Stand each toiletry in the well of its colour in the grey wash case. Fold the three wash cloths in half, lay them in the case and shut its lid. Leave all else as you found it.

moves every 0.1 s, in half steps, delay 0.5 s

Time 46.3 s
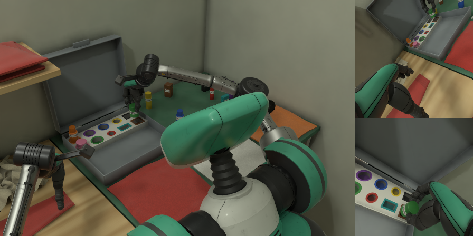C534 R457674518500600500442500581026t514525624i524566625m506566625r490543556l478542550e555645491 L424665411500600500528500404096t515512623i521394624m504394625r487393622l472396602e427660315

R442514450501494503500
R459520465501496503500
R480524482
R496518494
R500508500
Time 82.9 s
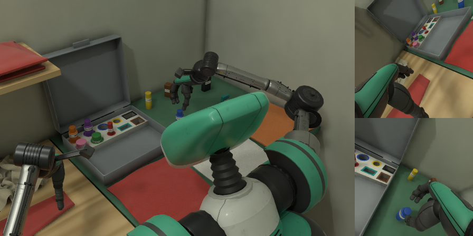C534 R501673523489599493445500583038t515520624i524573625m506573625r490540566l478539559e600652491 L424665411500600500528500404096t515512623i521394624m504394625r487393622l472396602e427660315

R500522500
R500510500
hold
hold
hold
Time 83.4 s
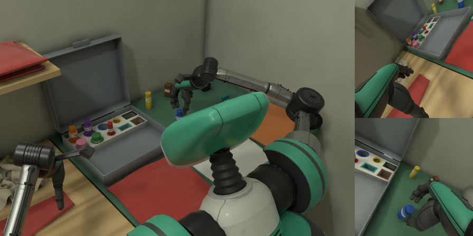C534 R501679523489599493445500583038t515520624i524573625m506573625r490540566l478539559e601654491 L424665411500600500528500404096t515512623i521394624m504394625r487393622l472396602e427660315

Rt500506500i500495500m500496500
hold
Rt500506500i500495500m500496500
Rt500505500i500495500m500496500
Rt500505500i500495500m500496500
Rt500505500i500495500m500496500
Rt500504500i500495500m500496500
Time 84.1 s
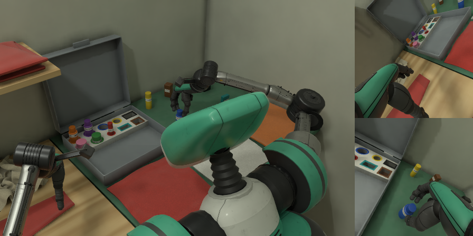C534 R501681523489599493445500583036t515521625i524572625m506573625r490540566l478539559e602655490 L424665411500600500528500404096t515512623i521394624m504394625r487393622l472396602e427660315

Rt500502500i500495500m500496500
Rt500500499i500500499m500496501
Ri500501499m500496500
Rm500495500
Rt500504499i500498500m500499499
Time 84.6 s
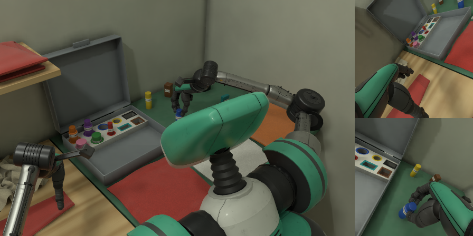C534 R501681523489599493445500583020t515530625i524564625m506566625r490540566l478539559e602655490 L424665411500600500528500404096t515512623i521394624m504394625r487393622l472396602e427660315

Rt501509498i499496499m500497498r500500498l501500499
Rr500500497l501500497
Rt501508498i499496499m500496498
Rt501509498r500500497l500500497
Rt501510498i499495499m500495498r500500497
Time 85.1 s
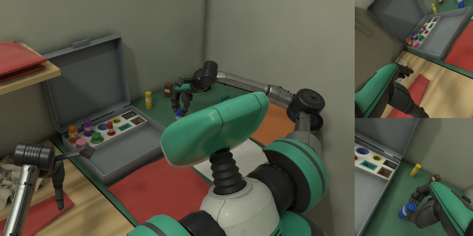C534 R501681523489599493445500583018t515529624i524563625m506561626r490540566l478539559e602655490 L424665411500600500528500404096t515512623i521394624m504394625r487393622l472396602e427660315

Rt501511497i499494498l500500498
Rt501512497m500495498r500500497l501501498
R500494500t501513496i499493498m500494498l501501498
R501484498e498488499
R501466498r500501498l500501498
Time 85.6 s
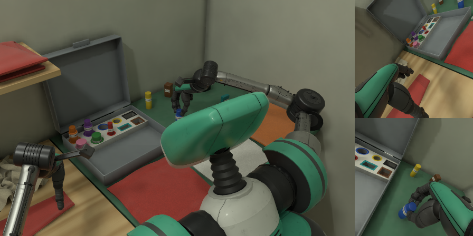C534 R501681523489599493445500583015t515531624i523562625m506560625r490540563l479539556e602655490 L424665411500600500528500404096t515512623i521394624m504394625r487393622l472396602e427660315

R501446498
R485436499498498499500
R462438502t501513496r500501498l500501499
R436454501500496500500
R418478501500494500500
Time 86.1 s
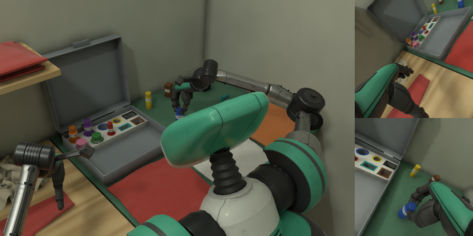C534 R501679523489599493445500583014t515532624i524562625m507560625r490540559l479540553e602654490 L424665411500600500528500404096t515512623i521394624m504394625r487393622l472396602e427660315

R411496502500492500500r499502499
R408502503502492501500
R406502502502492501500e419482499
R407502500502494501500e417482494
R407502500501494503500
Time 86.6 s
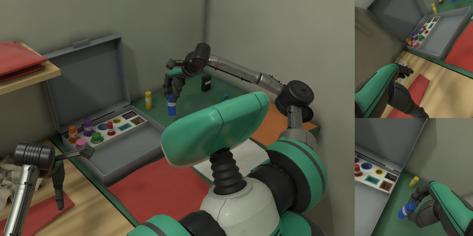C534 R492665523489599492443500582014t515532624i524562625m507560625r490542556l478542551e592648493 L424665411500600500528500404096t515512623i521394624m504394625r487393622l472396602e427659314

R407502500501492503500
R409504497
R410506489502494501500
R411506478503496504500
R414506466505498504500
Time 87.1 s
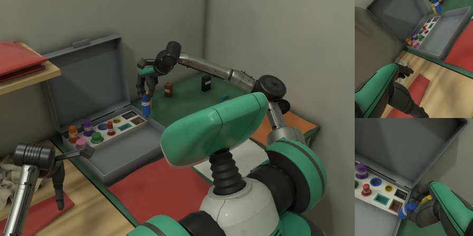C534 R468666524491599491437501578014t515532624i524562625m507560625r490543556l478542551e570644494 L424665411500600500528500404096t515512623i521394624m504394625r487393622l472396602e427660315

R424510460506500505500
R435516460506502505500
R454520472
R475520484
R492514494502500501500
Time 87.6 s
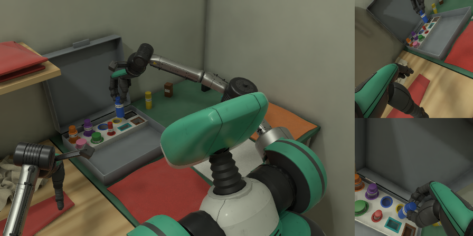C534 R444667521490599491433500574014t515532624i524562625m507560625r490543556l478542551e547643488 L424665411500600500528500404096t515512623i521394624m504394625r487393622l472396602e427660315

hold
hold
hold
hold
R500504500504500502500
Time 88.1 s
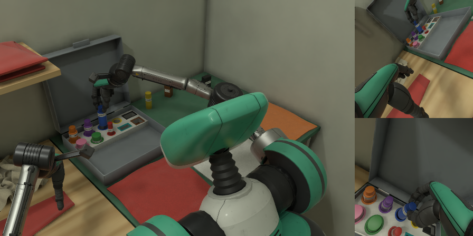C534 R431671514488599494434496575014t515532624i524562625m507560625r490543556l478542551e536644482 L424665411500600500528500404096t515512623i521394624m504394625r487393622l472396602e427660315

R500506500506500501500
R500506500
R501504498
R501506498
R500506500
R500510500
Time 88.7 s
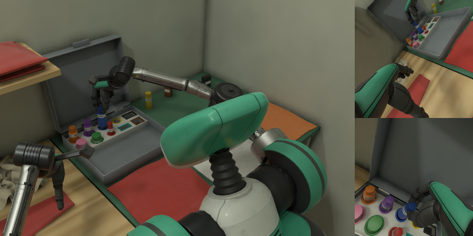C534 R431672514487599496434494575014t515532624i524562625m507560625r490543556l478542551e536645482 L424665411500600500528500404096t515512623i521394624m504394625r487393622l472396602e427660315

R500512500
R502516501
R502514501i499492497m499495498
R503514499
R501510498
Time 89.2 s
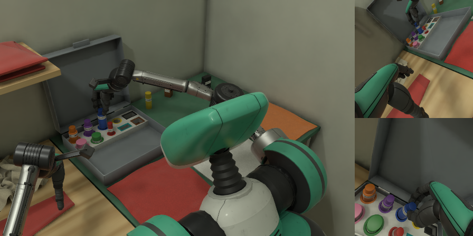C534 R431674514487599498434493575014t515532624i524562625m507560625r490543556l478542551e537646483 L424665411500600500528500404096t515512623i521394624m504394625r487393622l472396602e427660315

R500508500
R500504500
hold
hold
hold
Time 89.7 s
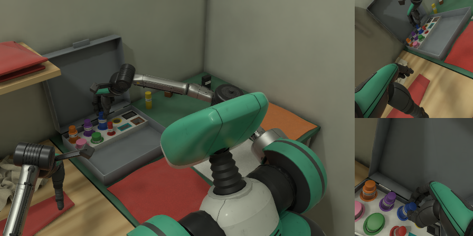C534 R431678514487599498434493575014t515532624i524561625m506560625r490543556l478542551e537647484 L424665411500600500528500404096t515512623i521394624m504394625r487393622l472396602e427660315

Rt501507498i499496499m500498499
Rt500501500i500499500m500499500
Rt500499500i500501500m500501500
Rt500498500i500502500m500502500
Rt500498500i500502500m500503500
Rt500498500i500503500m500503500
Rt500495500i500506500m500507500r500498504l500498502
Rt501495500m500507500r500499503l501497503
Rr500498507l501498505
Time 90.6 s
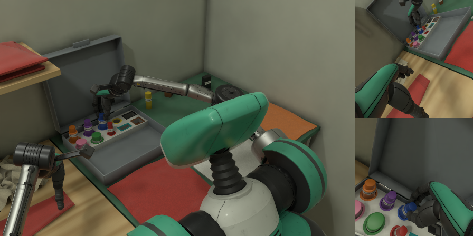C534 R431679514487599497434493575017t514530624i524563625m506561625r490543556l478542551e538648484 L424665411500600500528500404096t515512623i521394624m504394625r487393622l472396602e427660315

Rr500500504
Rr500500504l500500503
Rr500500502
Rr500500502l500500502
Rr500500502
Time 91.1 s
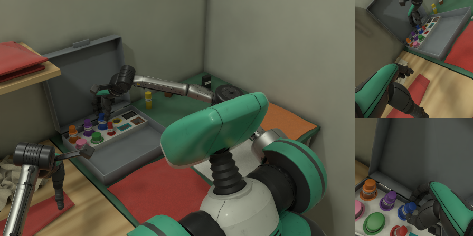C534 R431679514487599498434493574029t515525624i524569625m506569625r490542559l479539553e538648484 L424665411500600500528500404096t515512623i521394624m504394625r487393622l472396602e427660315

Rl500500502
R501494498t500499500i500502500m500501500r500499501
R501486498
R503466499i500501500
R508446502t500499500l501500500
R526444510
R557460520501504498500
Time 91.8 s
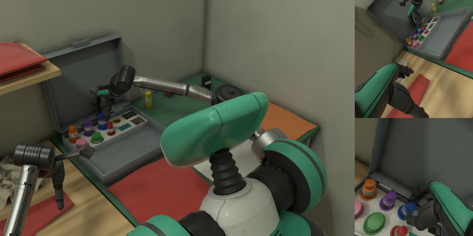C534 R431679514487599497434493575031t515524624i524570625m506571625r490541565l478539559e538648484 L424665411500600500528500404096t515512623i521394624m504394625r487393622l472396602e427660315

R580478531500506496500
R590490534501506494500
R590496534501506494500
R591496532501506494500
R590496534499506493500
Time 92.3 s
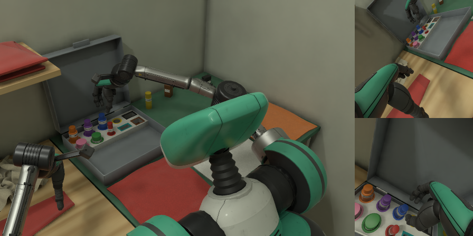C534 R435669515487599498434493575034t515523624i524571625m506571625r490540566l479539559e538644484 L424665411500600500528500404096t515512623i521394624m504394625r487393622l472396602e427660315

R590496534499506493500
R590498534499506493500
R591496532501506494500
R590496534501506494500
R590496534501508494500e566502500
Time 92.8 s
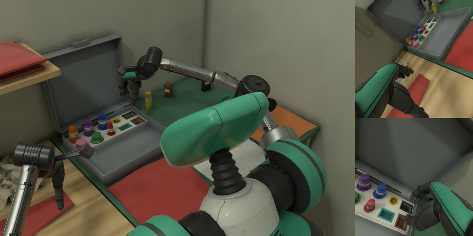C534 R458667524492600499438495578034t515522624i524571625m506571625r490540566l479539559e557643491 L424665411500600500528500404096t515512623i521394624m504394625r487393622l472396602e427660315

R589500535501506494500e563500497
R589502535501506494500
R589502537501504494500
R588506539501502494500
R585506540503502495500
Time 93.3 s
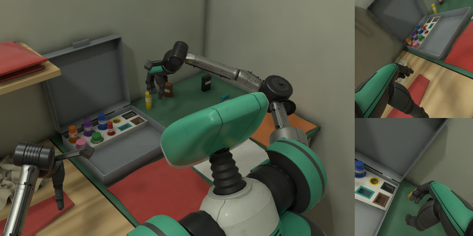C534 R482667532497600500443498582034t515522624i524571625m506571625r490540566l479539559e575645494 L424665411500600500528500404096t515512623i521394624m504394625r487393622l472396602e427660315

R585508540503502495500
R586508543504502495500
R586510543504502495500
R586510543503502495500
R586510543503502495500
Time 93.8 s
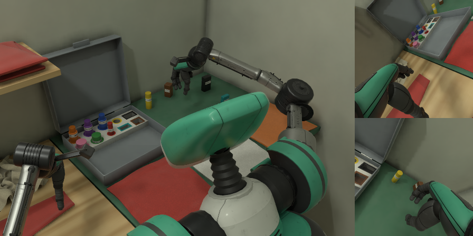C534 R505668542501600501446500584034t515522624i524571625m506571625r490540566l479539559e592647492 L424665411500600500528500404096t515512623i521394624m504394625r487393622l472396602e427660315

R586510543503504495500
R584512542505504494500
R575520538
R562534529
R540538519501500498500
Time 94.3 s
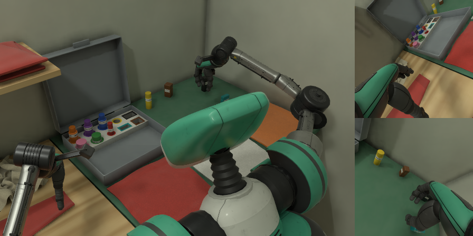C534 R527670553506600504447500585034t515522624i524571625m506571625r490540566l479539559e604651489 L424665411500600500528500404096t515512623i521394624m504394625r487393622l472396602e427660315

R518534509
R504520502
hold
hold
hold
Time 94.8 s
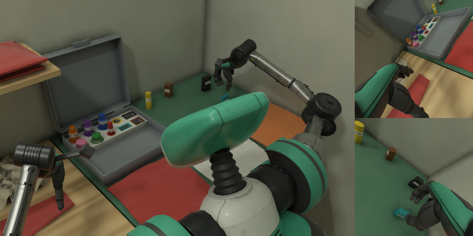C534 R546676562509599506449500586034t515522624i524571625m506571625r490540566l479539559e613655485 L424665411500600500528500404096t515512623i521394624m504394625r487393622l472396602e427660315

R500506500
R500514500
R500526500
R500534500498502499500
R500532500
R500520500
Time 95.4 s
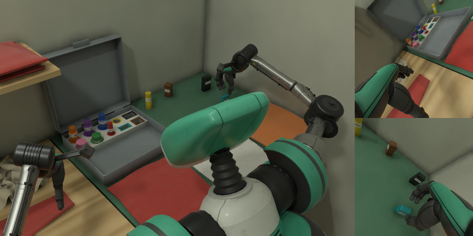C534 R548680563510599506449500586034t515522624i524571625m506571625r490540566l479539559e615657484 L424665411500600500528500404096t515512623i521394624m504394625r487393622l472396602e427660315

R501508498
hold
R500500500
hold
hold
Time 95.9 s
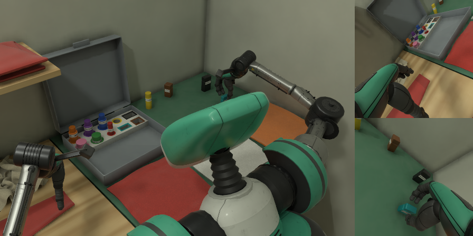C534 R547687563510599505449501586034t515522624i524571625m506571625r490540566l479539559e616658484 L424665411500600500528500404096t515512623i521394624m504394625r487393622l472396602e427660315

hold
Rt500504500i500496500m500495500
hold
Rt500504500i500496500m500495500
Rt500504500i500495500m500495500
Rm500495500
Rt500503500i500495500m500495500
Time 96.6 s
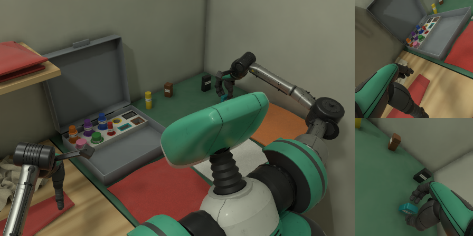C534 R547688563510599505449501586034t515522624i524571625m506571625r490540566l479539559e616659483 L424665411500600500528500404096t515512623i521394624m504394625r487393622l472396602e427660315

Rt500504500i500495500m500495500
Ri500495500m500495500
Rt500504500i500495500m500494500
Rt500499500i500495500m500500499
Rt500504499i499499500m500498499
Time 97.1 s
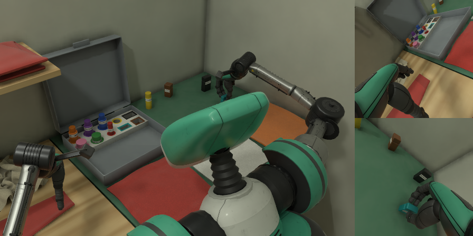C534 R547688563510599505449501586020t515528624i524564625m506563625r490540566l479539559e616659483 L424665411500600500528500404096t515512623i521394624m504394625r487393622l472396602e427660315

Rt501511497i499498499m500496498r500500498l500500498
Rt501516495i498496497m500493497r500500497
Ri499494498l501500497
Rt501514496i499492498m500492497r500500497
Ri499492498r500500497l501501498
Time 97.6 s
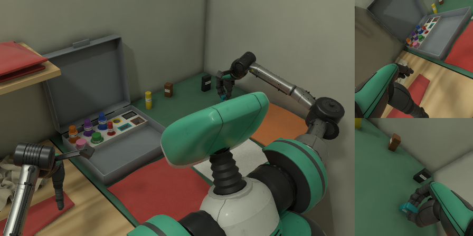C534 R547688563510599505449500586013t515530625i524558626m506558626r490540566l479539559e616659483 L424665411500600500528500404096t515512623i521394624m504394625r487393622l472396602e427660315

Rl500500498
Rr500500497l500500498
hold
R500494500r500501497l500501498
R500484500
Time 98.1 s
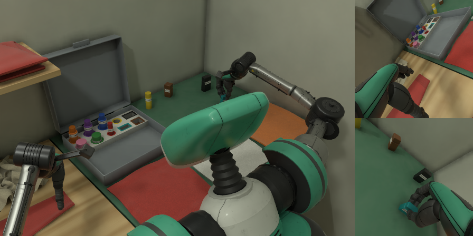C534 R547688563510599505449501586011t515532624i524559626m507558625r490540562l479539556e616659483 L424665411500600500528500404096t515512623i521394624m504394625r487393622l472396602e427660315

R498464499e496486505
R499444497r500501498l500501499e489480506
R485432491500498500500
R461438479
R433456469498496499500r500502499l500501499
R416480463498496499500
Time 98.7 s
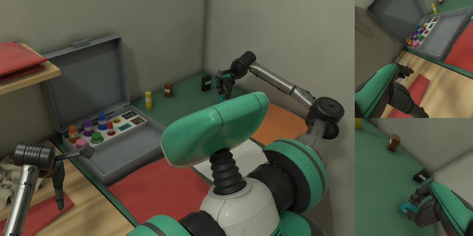C534 R547686563510599505449500586011t515532624i524558626m507558626r490541558l478540553e616658484 L424665411500600500528500404096t515512623i521394624m504394625r487393622l472396602e427660315

R409496459500494500500
R409500457500494500500
R409498457e457482515
R409498457499496502500e451480515
R409498457499494502500e447482515
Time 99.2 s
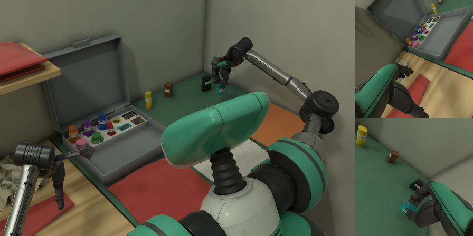C534 R540672559510599505448501585011t515532624i524558626m507558626r490542556l478541551e610653486 L424665411500600500528500404096t515512623i521394624m504394625r487393622l472396602e427659315

R409500457500494500500e443486513
R409500457500496500500e439488511
R409500457499496502500e438488509
R409500457499494502500e433486506
R409498457e430486503
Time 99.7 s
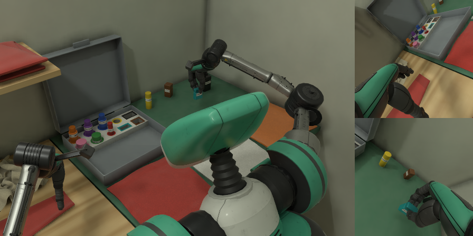C534 R516672549510599505445501583011t515532624i524558626m507558626r490543556l478542551e598649491 L424665411500600500528500404096t515512623i521394624m504394625r487393622l472396602e427660315

R409500457502494501500e428484499
R410502456500494500500e429490495
R411500454499494502500
R413504450499494502500
R416504449501492503500
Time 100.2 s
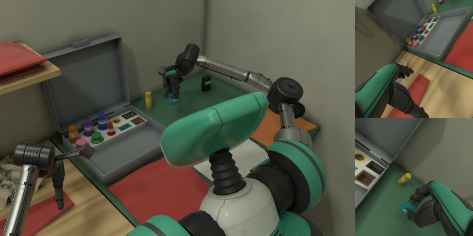C534 R493672538509599505441501581011t515532624i524558626m507558626r490543556l478542551e582646494 L424665411500600500528500404096t515512623i521394624m504394625r487393622l472396602e427660315

R417504446501490503500
R425510447501492503500
R435520454501492503500
R455526468
R478526485
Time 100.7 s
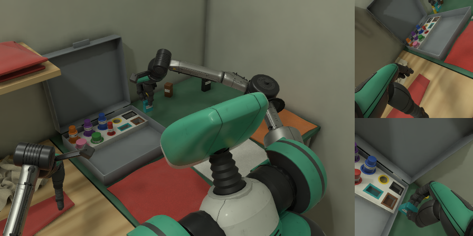C534 R469673527509599505437501577011t515532624i524558626m507558626r490543556l478542551e563643492 L424665411500600500528500404096t515512623i521394624m504394625r487393622l472396602e427660315

R495518496
hold
hold
hold
R500502500504500500500
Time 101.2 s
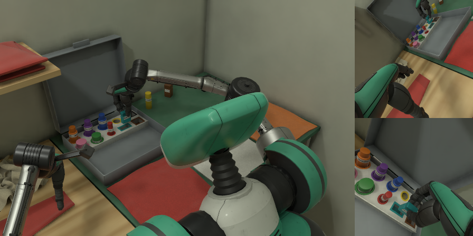C534 R451677515507600506431500573011t515532624i524558626m507558626r490543556l478542551e549644489 L424665411500600500528500404096t515512623i521394624m504394625r487393622l472396602e427660315

R499504497509500500500
R499504497
R501504498
R500506500
R500508500
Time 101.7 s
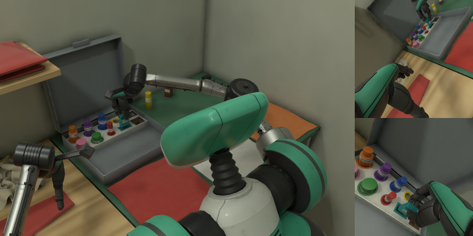C534 R450679514507600507431500573011t515532624i524558626m507558626r490543556l478542551e549645489 L424665411500600500528500404096t515512623i521394624m504394625r487393622l472396602e427660315

R500510500
R500512500
R500514500
R501514498
R503514499
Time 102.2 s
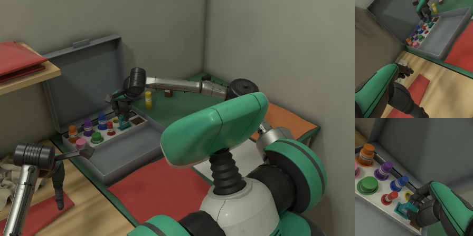C534 R450681514507599510431497573011t515532624i524558626m507558626r490543556l478542551e549645489 L424665411500600500528500404096t515512623i521394624m504394625r487393622l472396602e427660315

R502512501
R502508501
R500504500
hold
hold
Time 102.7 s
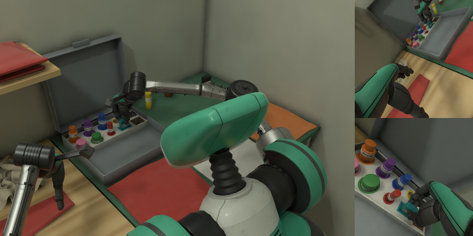C534 R450684514507599511431497573011t515532624i524558626m507558626r490543556l478542551e549647489 L424665411500600500528500404096t515512623i521394624m504394625r487393622l472396602e427660315

hold
Rt501507498i500497499m499496498
Rt501500500i500499500m500499500
Rt500499500i500501500m500501500
Rt500499500i500502500m500502500
Rt500499500i500503500m500503500
Rt500498500i500503500m500503500
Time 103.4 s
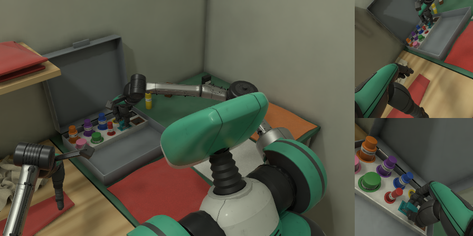C534 R450686514507599510431497573011t515532624i524558626m507558626r490543556l478542551e549647490 L424665411500600500528500404096t515512623i521394624m504394625r487393622l472396602e427660315

Rt499493500i500508500m500509500r500498504l501499503
Rt499495500l500499503
Rt500498500r500498507l501498506
Rt500501500r500500504l500499503
Rt500501500m500500499r500500504l500500503
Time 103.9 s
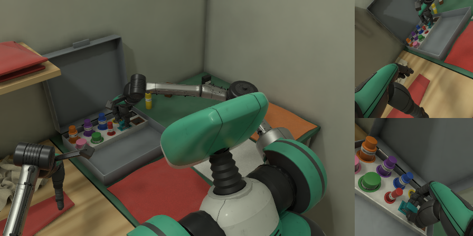C534 R450686514507599510431497573016t516530624i524561626m507560626r490543556l478542551e549647490 L424665411500600500528500404096t515512623i521394624m504394625r487393622l472396602e427660315

Rl500500502
Rr500500502
Rr500500502
Rl500500501
R501494498t500495500i499505499m500505500r500499501
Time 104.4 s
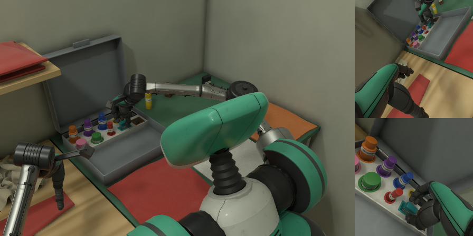C534 R450686514507599510431497573029t515525624i524568626m507569626r490541562l478540556e549647490 L424665411500600500528500404096t515512623i521394624m504394625r487393622l472396602e427660315

R501486498t500494500i499506499m500506500
R502468501i500505500l501499501
R505450504
R517442515499502502500
R537446533495506506500
R556458551489512508500
R566468557489514510500
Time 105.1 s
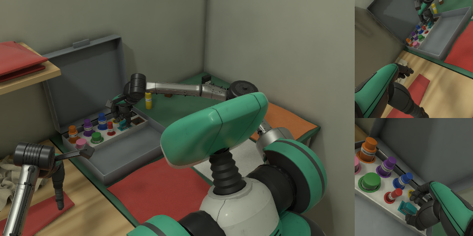C534 R450685514507599511431497573035t515522624i523572625m507573625r490540566l478540559e549647490 L424665411500600500528500404096t515512623i521394624m504394625r487393622l472396602e427660315

R566474562487514509500
R564478566487514509500
R557482571489514510500
R550490577490514511500
R537498581492514512500
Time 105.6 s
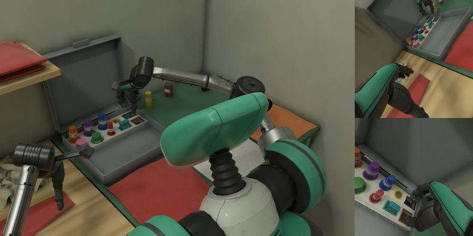C534 R457673520504600507435497576040t515520624i524575626m507575625r490540566l479539560e555643491 L424665411500600500528500404096t515512623i521394624m504394625r487393622l472396602e427660315

R522508585495514511500
R502518576496510509500
R482528562498504504500
R473528543
R477522525
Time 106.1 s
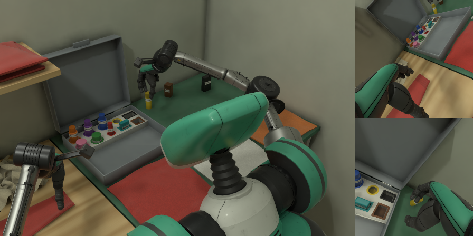C534 R472668538494600496445500583040t515520624i524575626m507575625r490540566l479539560e566645493 L424665411500600500528500404096t515512623i521394624m504394625r487393622l472396602e427660315

R488510512
R496502505
hold
hold
R498506499
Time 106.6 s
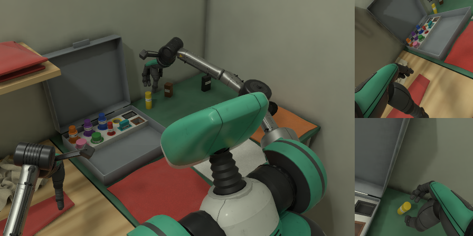C534 R472673555488599493451501587040t515519624i524575626m507575625r490540566l479539560e558648493 L424665411500600500528500404096t515512623i521394624m504394625r487393622l472396602e427660315

R498514499
R497526501
R497532501
R498528499
R499520497
